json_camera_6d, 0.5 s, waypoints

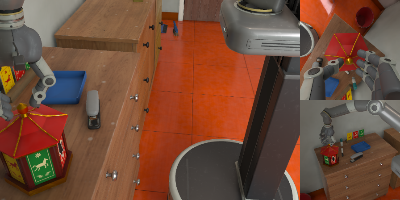R -284 3 657, -11 83 55, -89 16 -42, 36, tips 0 -30 175, 30 28 178, 0 29 177, -30 29 177. Base. Camera 610, 1 -81 -59
{"arm": {"position": [-0.284, 0.003, 0.657], "rotation": [0.441, 0.531, -0.723, -0.891, 0.165, -0.423], "gripper": 0.036, "thumb": [0.000, -0.030, 0.175], "index": [0.030, 0.028, 0.178], "middle": [0.000, 0.029, 0.177], "ring": [-0.030, 0.029, 0.177]}, "base": [0.000, 0.000, 0.000]}

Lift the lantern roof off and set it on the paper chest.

{"arm": {"position": [-0.283, 0.013, 0.665], "rotation": [0.442, 0.531, -0.723, -0.891, 0.164, -0.424], "gripper": 0.038, "thumb": [0.000, -0.028, 0.176], "index": [0.030, 0.031, 0.178], "middle": [0.000, 0.028, 0.178], "ring": [-0.030, 0.030, 0.178]}, "base": [0.000, 0.000, 0.000]}
